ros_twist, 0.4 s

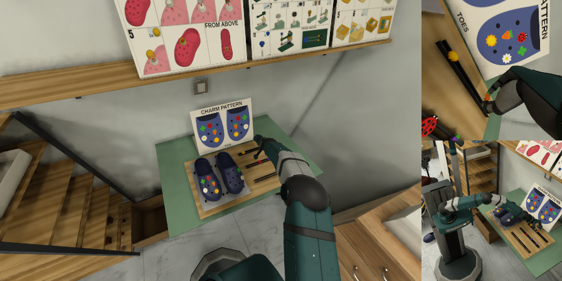R 465 664 894, 48 5 -88, -1 100 5, 11, tips 15 28 124, 16 65 126, 6 43 71. Base. Head 70 50. Camera -33 246 1618, 22 60 -77, 94 -34 0

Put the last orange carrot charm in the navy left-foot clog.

twist: {linear: {x: -0.118, y: -0.148, z: 0.080}, angular: {x: 0.28, y: -0.11, z: 0.00}}
gripper: {position: 0.000}
thumb: {thumb_x: 0.000, thumb_y: 0.000, thumb_z: 0.000}
index: {index_x: 0.000, index_y: 0.000, index_z: 0.000}
middle: {middle_x: 0.000, middle_y: 0.000, middle_z: 0.000}
cmd_vel: {linear: {x: 0.000, y: 0.000}, angular: {z: 0.000}}
head: {pan: 0.00, tilt: 0.00}
